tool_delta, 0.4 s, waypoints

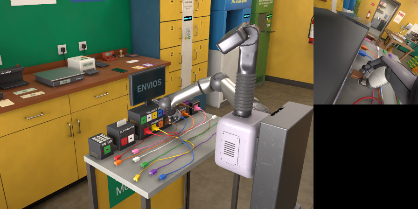R 80 716 1586, -20 92 34, 83 -3 55, 10, tips 11 26 105, 21 49 106, 5 47 105, -8 36 47. Base. Camera 1617, 0 36 93, 100 1 0

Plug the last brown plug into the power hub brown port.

R506498501500506503490t504521493i497488495m500491496r500499501 B500500500
